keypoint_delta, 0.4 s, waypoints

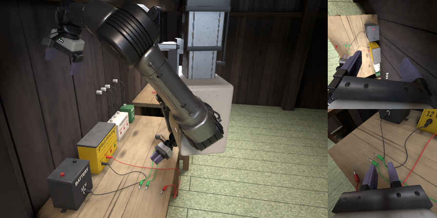R -50 773 1084, -70 49 -52, -59 -1 80, 28. L -345 152 765, -40 91 13, -84 -42 34, 94. Base. Camera 887, 0 39 92, 100 0 0

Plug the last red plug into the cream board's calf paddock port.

R573526477554500465534500444 L500500501499501497500500498 B500500500
